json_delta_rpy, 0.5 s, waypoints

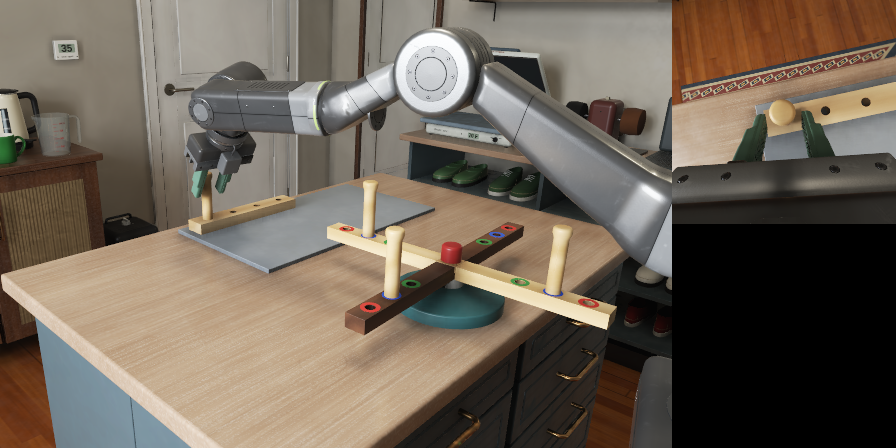R 914 -88 92, 49 -19 -85, -36 -93 0, 38. Base. Camera 205 718 397, 45 -83 -33, -87 -49 3

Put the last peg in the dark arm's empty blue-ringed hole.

{"arm": {"position": {"x": 14.0, "y": -5.6, "z": -24.8}, "rotation": {"roll": 0.0, "pitch": -0.1, "yaw": 0.0}}}
